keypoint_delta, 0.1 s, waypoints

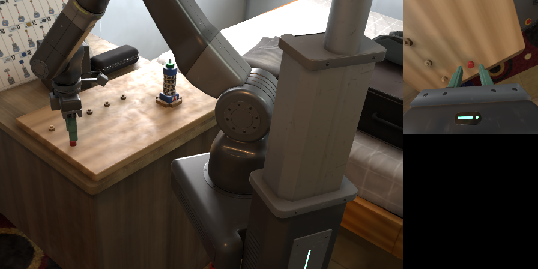R -295 731 1079, 0 100 0, 36 0 -93, 38. Base. Camera 797, 3 55 83, 100 -6 0

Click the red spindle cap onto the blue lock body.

R500508499503500495499500507 B500500500
